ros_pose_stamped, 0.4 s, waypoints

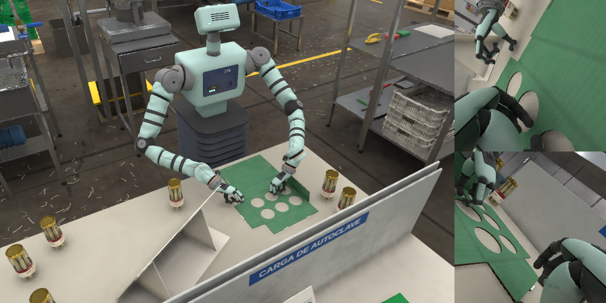R 525 -165 20, 45 22 -86, 78 37 50, 31, tips 12 9 91, 13 69 91, 5 37 62. L 549 37 -1, 21 1 -98, -2 100 1, 6, tips 15 -25 91, 15 -50 92, 5 -37 59. Base. Camera 1389 -705 1088, -69 39 -61, 50 87 0
right_pose: {position: {x: 0.5250, y: -0.1655, z: 0.0198}, orientation: {x: 0.515, y: 0.817, z: 0.221, w: 0.137}}
right_gripper: {position: 0.0314}
right_thumb: {thumb_x: 0.0123, thumb_y: 0.0092, thumb_z: 0.0909}
right_index: {index_x: 0.0127, index_y: 0.0694, index_z: 0.0914}
right_middle: {middle_x: 0.0051, middle_y: 0.0370, middle_z: 0.0620}
left_pose: {position: {x: 0.5495, y: 0.0374, z: -0.0007}, orientation: {x: -0.011, y: 0.995, z: 0.004, w: 0.104}}
left_gripper: {position: 0.0060}
left_thumb: {thumb_x: 0.0147, thumb_y: -0.0249, thumb_z: 0.0906}
left_index: {index_x: 0.0151, index_y: -0.0501, index_z: 0.0916}
left_middle: {middle_x: 0.0055, middle_y: -0.0368, middle_z: 0.0588}
base: {forward: 0.0000, left: 0.0000, turn_left: 0.000}

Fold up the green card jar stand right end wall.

right_pose: {position: {x: 0.5249, y: -0.1654, z: 0.0199}, orientation: {x: 0.515, y: 0.817, z: 0.221, w: 0.137}}
right_gripper: {position: 0.0318}
right_thumb: {thumb_x: 0.0128, thumb_y: 0.0088, thumb_z: 0.0912}
right_index: {index_x: 0.0125, index_y: 0.0696, index_z: 0.0914}
right_middle: {middle_x: 0.0052, middle_y: 0.0369, middle_z: 0.0618}
left_pose: {position: {x: 0.5497, y: 0.0378, z: 0.0046}, orientation: {x: -0.011, y: 0.995, z: 0.000, w: 0.103}}
left_gripper: {position: 0.0025}
left_thumb: {thumb_x: 0.0147, thumb_y: -0.0272, thumb_z: 0.0894}
left_index: {index_x: 0.0151, index_y: -0.0471, index_z: 0.0903}
left_middle: {middle_x: 0.0054, middle_y: -0.0367, middle_z: 0.0575}
